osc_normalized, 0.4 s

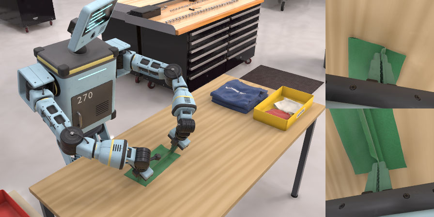R 480 -57 36, -37 24 -90, 92 1 -38, 2. L 459 208 37, -42 0 -91, 91 1 -42, 2. Base. Camera 1406 -871 1138, -59 63 -51, 74 68 -2

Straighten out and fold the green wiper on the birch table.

[0.000, -0.001, -0.015, 0.003, 0.004, -0.001, 0.99, 0.006, -0.002, -0.025, 0.009, 0.009, 0.005, 1.00, 0.000, 0.000, 0.000]
